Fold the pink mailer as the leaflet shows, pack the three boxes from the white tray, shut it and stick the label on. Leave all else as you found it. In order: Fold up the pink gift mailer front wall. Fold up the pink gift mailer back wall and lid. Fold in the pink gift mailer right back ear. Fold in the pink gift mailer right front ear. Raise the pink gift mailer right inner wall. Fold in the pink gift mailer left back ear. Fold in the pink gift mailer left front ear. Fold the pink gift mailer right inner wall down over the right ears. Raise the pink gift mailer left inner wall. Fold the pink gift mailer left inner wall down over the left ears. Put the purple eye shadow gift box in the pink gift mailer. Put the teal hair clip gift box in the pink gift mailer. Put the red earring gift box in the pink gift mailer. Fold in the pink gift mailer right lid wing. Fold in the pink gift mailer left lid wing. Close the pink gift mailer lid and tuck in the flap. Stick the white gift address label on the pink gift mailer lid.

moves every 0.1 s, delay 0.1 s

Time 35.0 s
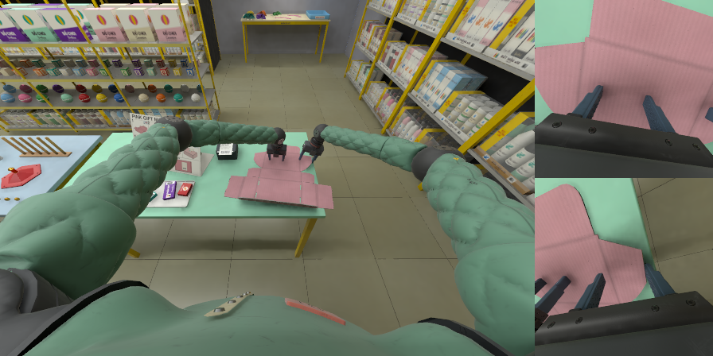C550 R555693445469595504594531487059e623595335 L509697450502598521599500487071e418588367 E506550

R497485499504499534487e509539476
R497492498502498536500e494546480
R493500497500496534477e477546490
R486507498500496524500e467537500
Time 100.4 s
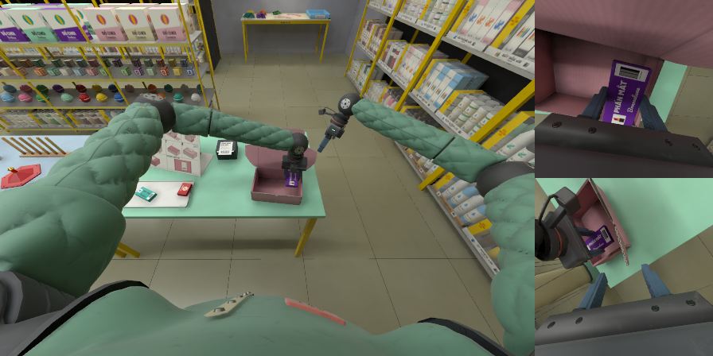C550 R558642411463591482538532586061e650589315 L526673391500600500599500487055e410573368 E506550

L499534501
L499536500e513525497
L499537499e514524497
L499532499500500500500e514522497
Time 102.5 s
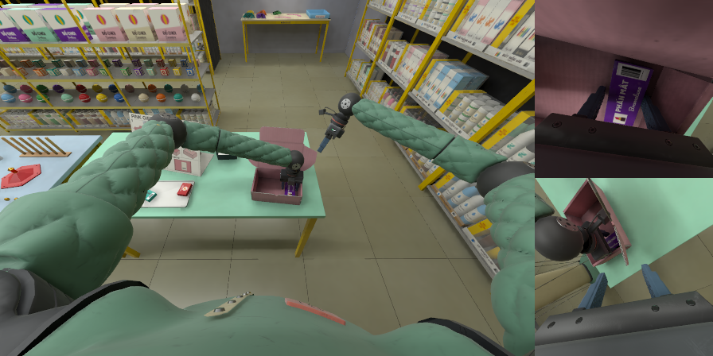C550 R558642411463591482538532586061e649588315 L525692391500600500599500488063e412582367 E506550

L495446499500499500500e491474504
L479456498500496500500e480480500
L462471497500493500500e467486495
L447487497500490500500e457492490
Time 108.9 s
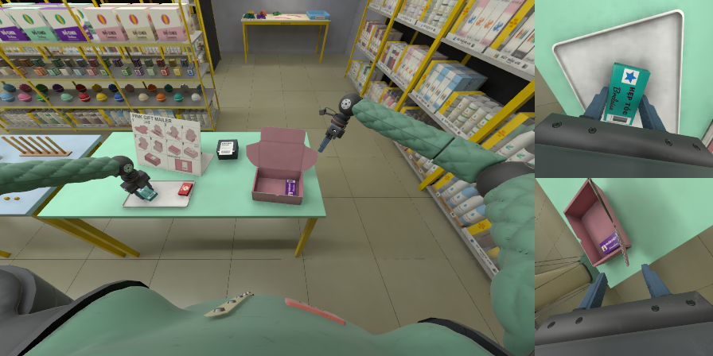C550 R559642412463591482539532586061e651589316 L337696383500600500544500590051e310564285 E506550

L505464499
L516453500
L529453500e499489500
L541458502500502500500
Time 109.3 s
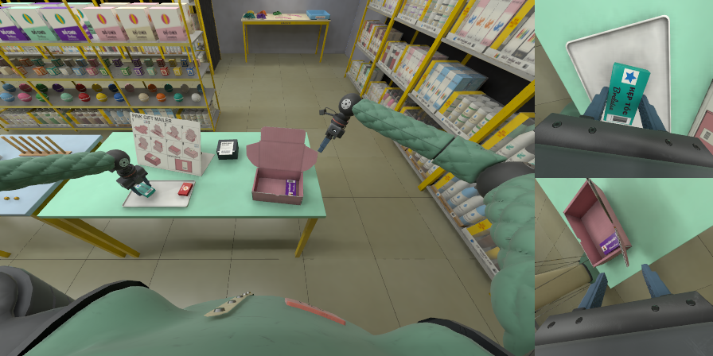C550 R559642412463591482539532586061e651589316 L343681383501600500544500590051e308559280 E506550

L548467503500505500500
L554482503500509500500
L557492502500511500500
L559497502500512500500
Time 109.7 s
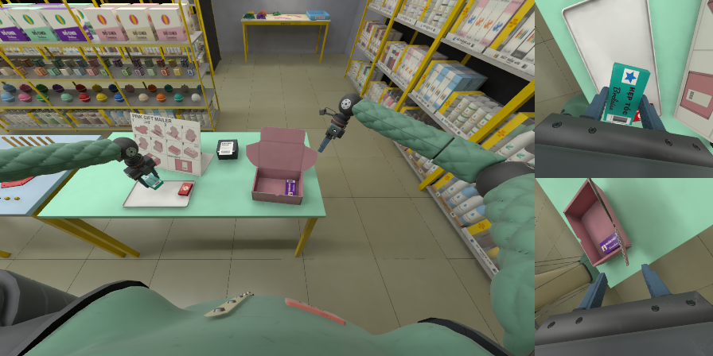C550 R559642412463591482539532586061e651589316 L361672385500600501552499586051e309559285 E506550

L559498502500513500500e517503540
L559498502500513500500
L560497503500513500500
L560498502500513500500
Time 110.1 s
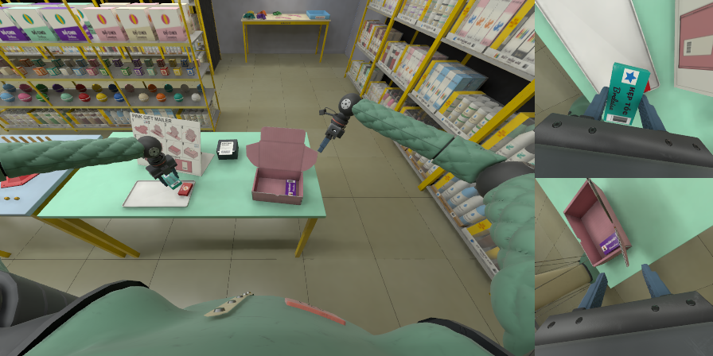C550 R559642412463591482539532586061e651589316 L388672386500600500568500573051e315560298 E506550

L559499502500513500500
L560499502500513499500e528507545
L558498503500513499500e529505544
L559497503500513500500e532506545
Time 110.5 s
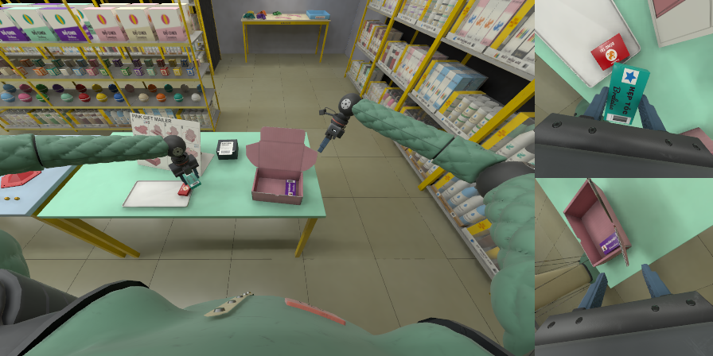C550 R559642411463591482539532586061e651589316 L408672387500600500579500561051e324562313 E506550

L558498502500512500500e534507544
L560498502500513500500e536506544
L558498502500513500500e538508542
L558499502500513500500e540509541
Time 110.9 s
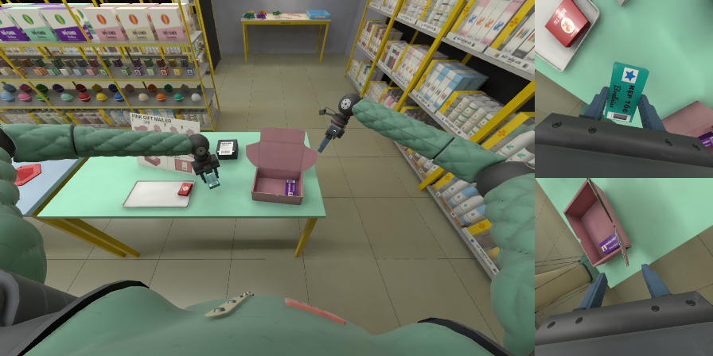C550 R559642411463591482539532586061e650589315 L432672389500600500589500546051e336564329 E506550

L559499502500512500500e543508541
L558498503500512500500e544507539
L559498503500513499500e546508537
L559498502501513499500e548508535
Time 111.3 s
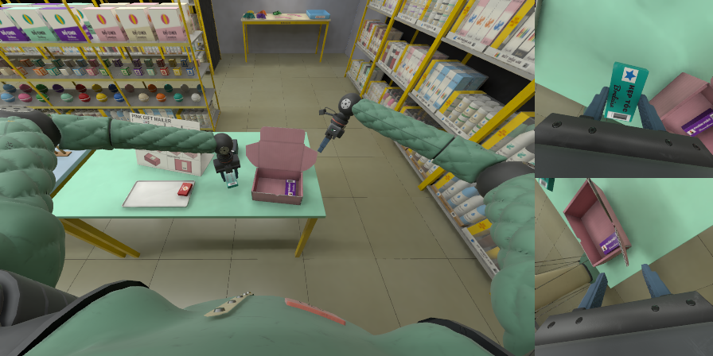C550 R559642411463591482539532586061e650588315 L456672390500600500596500529051e352566343 E506550

L558499502501513500500e551508534
L558498502500513500500e553510532
L559498502500513500500e554509530
L557499503500512500500e554508527
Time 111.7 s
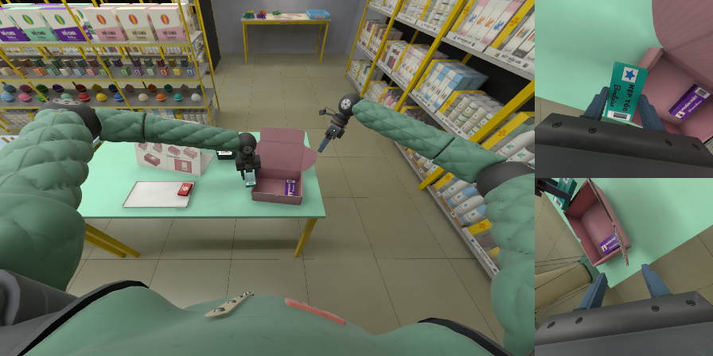C550 R558642411463591482538532586061e650589315 L482672392500600499600500509051e371568355 E506550

L558499503501513499500e556508525
L558498502500513499500
L554498502500512500500
L535498501500508500500
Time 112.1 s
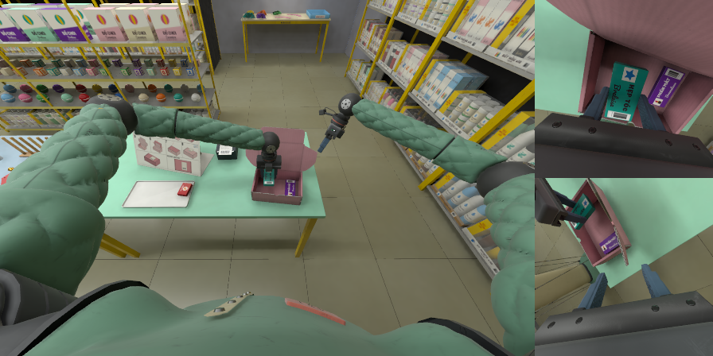C550 R558642411463591482538532586061e650589315 L503672393500600499600500493051e391570364 E506550

L513498500
L499498499501500499500
L497498499
hold
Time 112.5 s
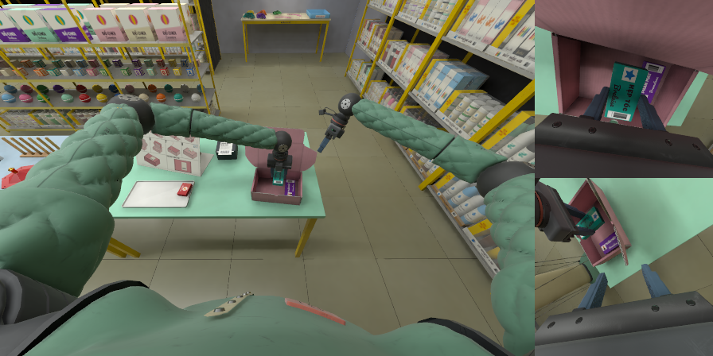C550 R558642411463591482538532586061e649589315 L509672393501600500599499488051e394571365 E506550

hold
hold
L499499499
L498500499
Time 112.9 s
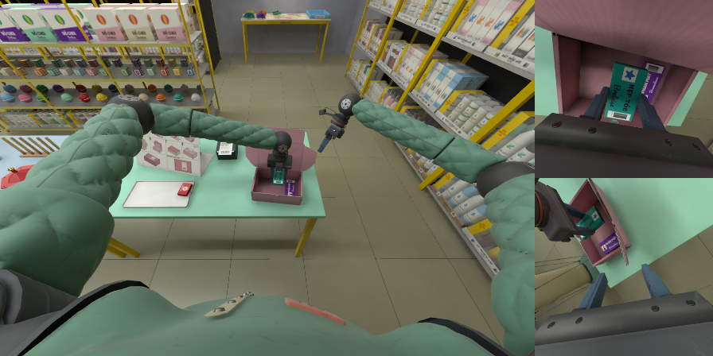C550 R558642411463591482538532586061e649589315 L509672393500600500599500489051e394571365 E506550

L497499498
hold
hold
hold
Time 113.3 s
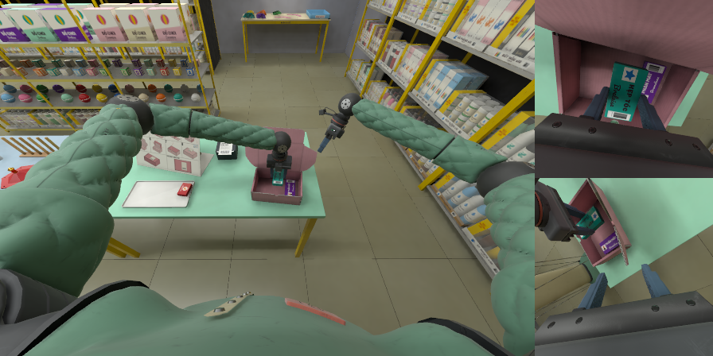C550 R558642411463591482538532586061e650589315 L509672393501600500599499489051e394571365 E506550

L500511500e510508502
L500523499
L499533499
L499536499500500500500
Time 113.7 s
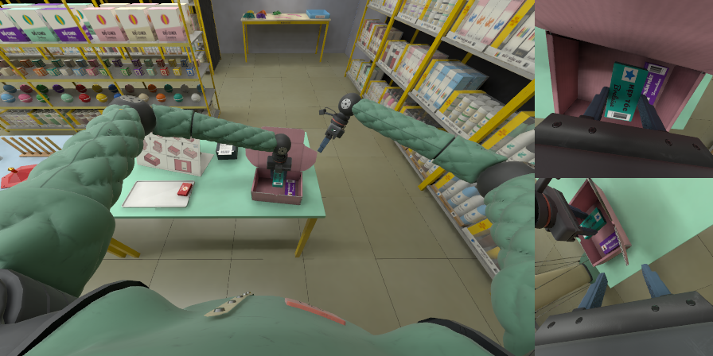C550 R558642411463591482538532586061e649588315 L509678393500600500599500488051e396575365 E506550

L498537499e515525499
L499534498e514522499
L499525499
L499515499500500500509
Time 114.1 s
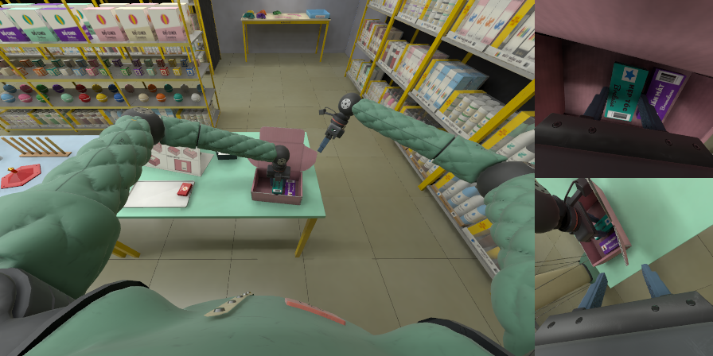C550 R558642411463591482538532586061e650589315 L509694393500600500599500489051e399583364 E506550

L499506499
L499504499
hold
hold
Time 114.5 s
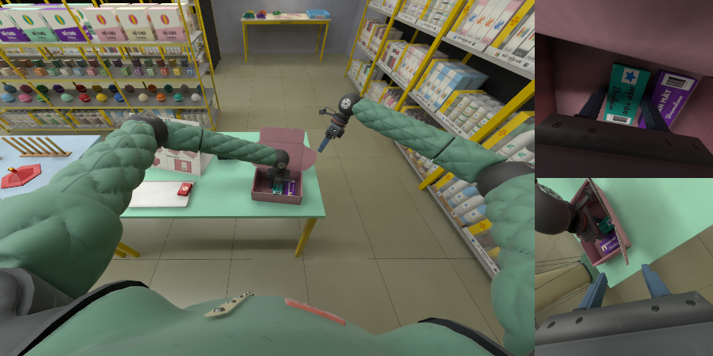C550 R558642411463591482538532586061e649588315 L509697393500600499599500488060e400584364 E506550

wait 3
L499498499
hold
L499498499
hold
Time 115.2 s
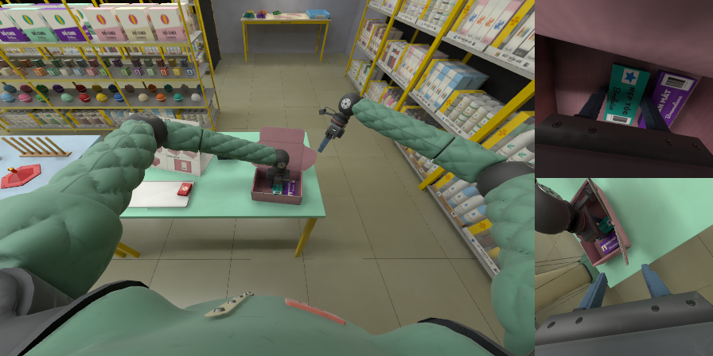C550 R558642411463591482538532586061e649588315 L509696393500600499599500489060e399584364 E506550

hold
L499483499
L499466499e498485503
L499451500e495475504
L496449498e493475503
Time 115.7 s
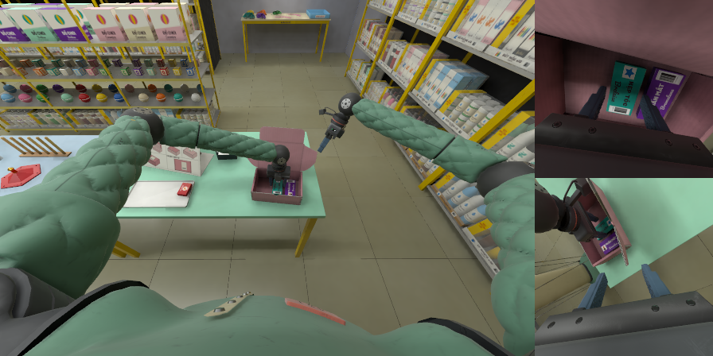C550 R558642411463591482538532586061e650588315 L509683393500600500599500488060e397577364 E506550

L483455498e481479498
L466470498500500500500e469485492
L452484498e462491487
L446493498500500500503e459493484
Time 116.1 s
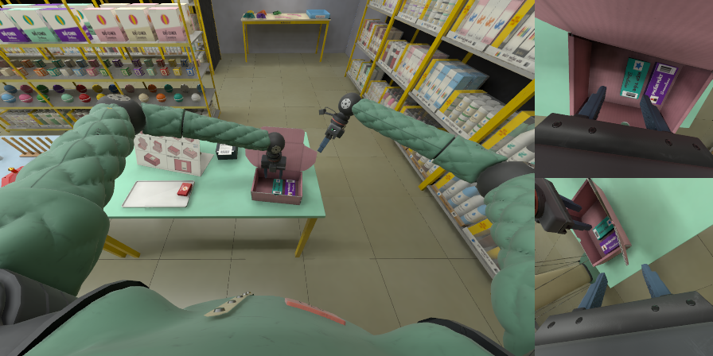C550 R558642411463591482538532586061e649588315 L497672393500600500599500488060e384569361 E506550

L443499497e460497482
L444500497500500500504e460499480
L444500498e462499479
L444500498e463497478
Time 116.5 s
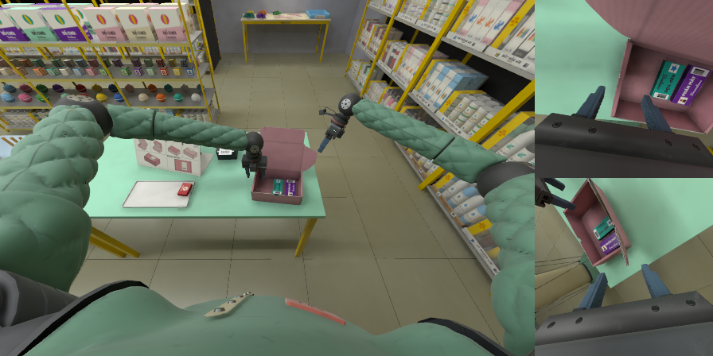C550 R558642411463591482538532586061e650589315 L475672392500600500599500488064e365566352 E506550

L445499498
L444499498
L445499497500501500503e467496475
L444499497
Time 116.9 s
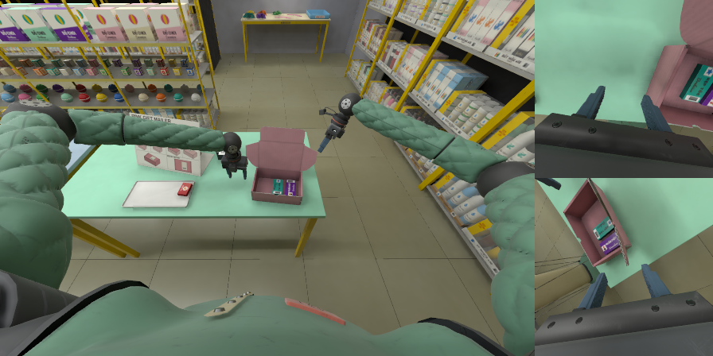C550 R559642411463591482538532586061e650589315 L453672392501600500599499488067e349564341 E506550

L446499498
L445500498
L446499498e475498474
L446499498e476495474
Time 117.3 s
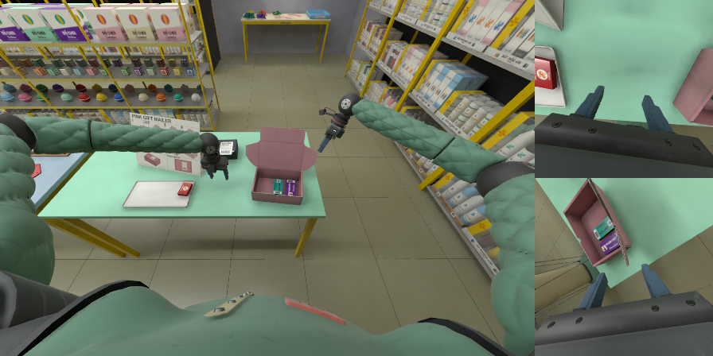C550 R559642411463591482539532586061e650589315 L428673391501600500599499488067e335562327 E506550

L445499498500500501503e478494475
L446500497
L448502498
L450507497
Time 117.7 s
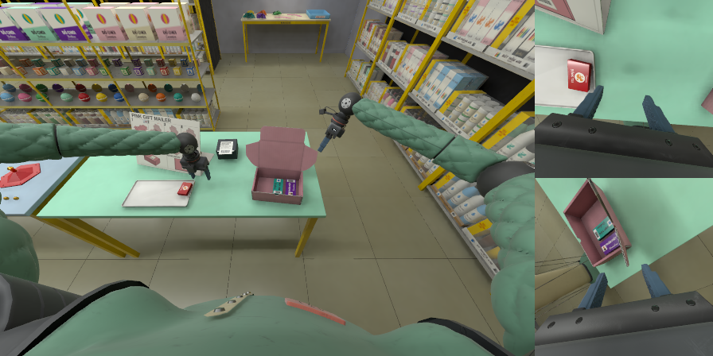C550 R559641411463591482539532586061e651588315 L408673391500600500599500487070e325559314 E506550

L454515497e491502486
L459520498500500500500
L463526499
L467527498
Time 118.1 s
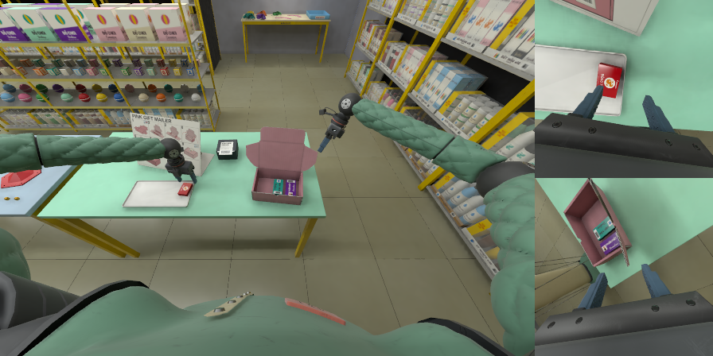C550 R559642411463591482539532586061e651589316 L390682391501600500599499488070e320561307 E506550

L481516498
L493505498
hold
hold
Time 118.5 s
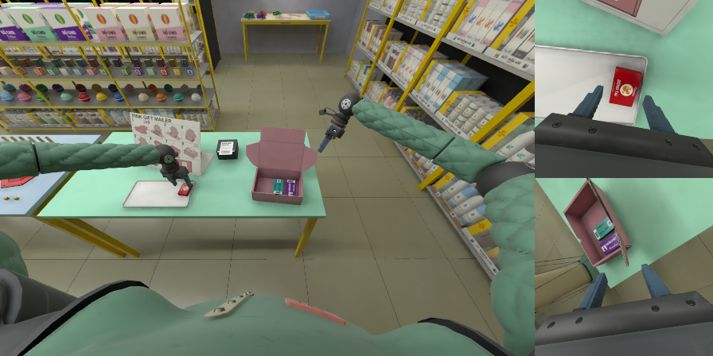C550 R559642411463591482539532586061e651589315 L385687390500600500599499487070e319563305 E506550

hold
hold
L502498500
hold
hold
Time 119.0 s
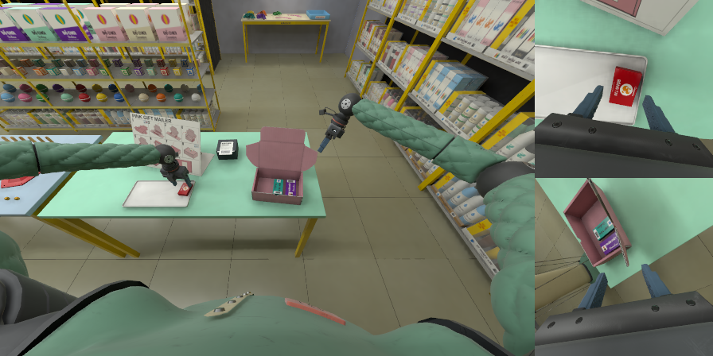C550 R559642411463591482539532586061e651589316 L385687390500600500599500487070e320563306 E506550

L502498499
hold
hold
L500506498500500500497
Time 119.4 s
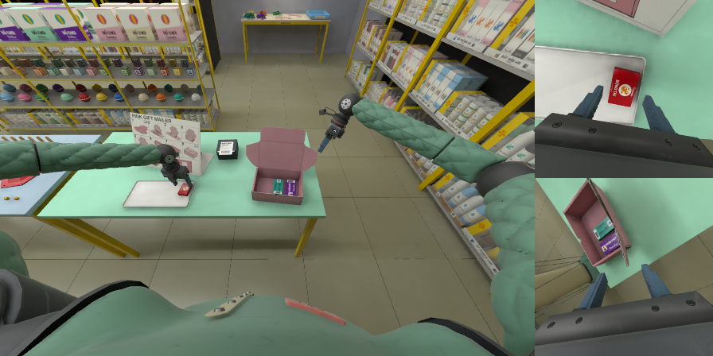C550 R559642411463591482539532586061e651589315 L386686391500600500599500487070e320563306 E506550

L500514498500501500500
L501517498500501501497
L501513499
L501508499501500500497
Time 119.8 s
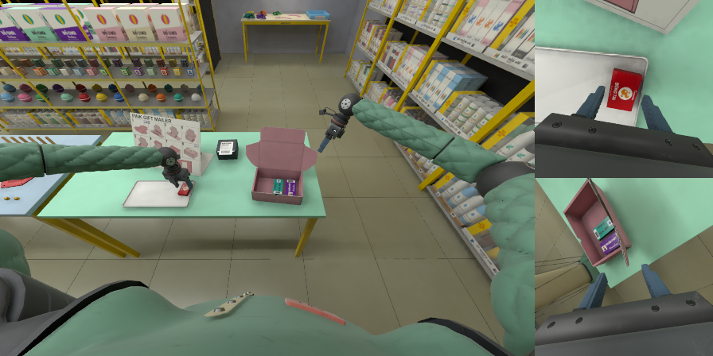C550 R559642411463591482539532586061e651589316 L386692390500600500599500487065e321565308 E506550

L500504499
L500500498500500500497
L501498499
L501498499500500500497
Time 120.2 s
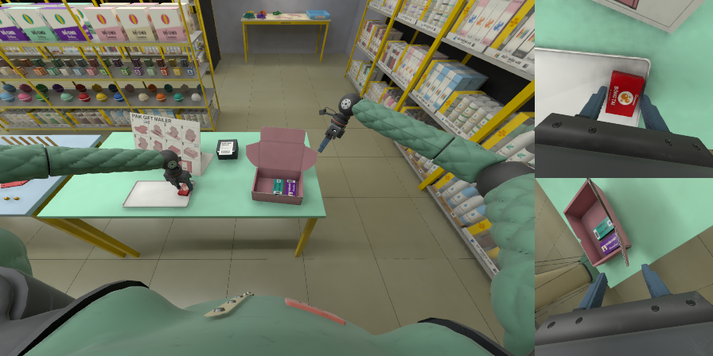C550 R559642411463591482539532586061e651589315 L386694390500600500599500487059e321566308 E506550

hold
L500499499500500500497
L501498499
L501498499500500500497
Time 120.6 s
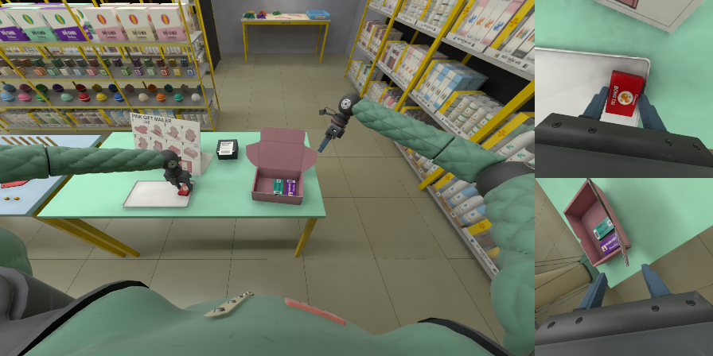C550 R559642411463591482539532586061e651589315 L386694390500600500599500486053e321566308 E506550

hold
L501495499500500500497e505499508
L502482499e502495504
L505467499e499491500
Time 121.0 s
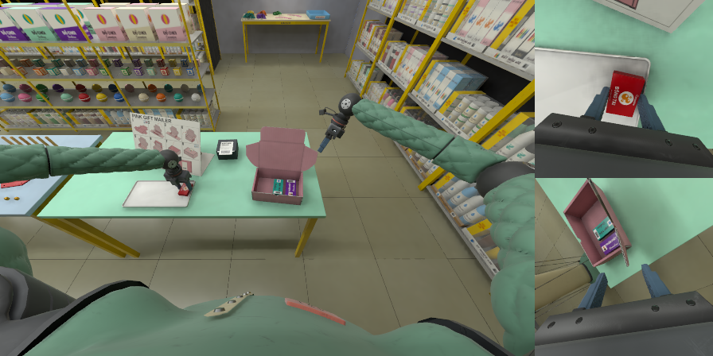C550 R559642411463591482539532586061e651589315 L386692390500600500599500486049e321565308 E506550

L514456499e500488502
L526455500
L538458502
L545467501
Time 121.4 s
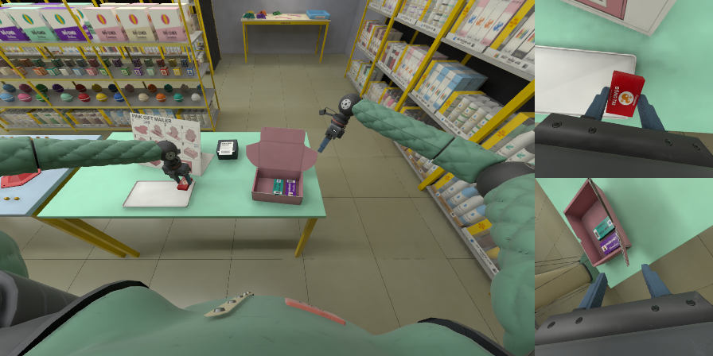C550 R559642411463591482539532586061e651589316 L393677391500600500599500487049e320560307 E506550

L551479501e521499532
L554489502e526500538
L556496502e530503541
L557498502e532506541
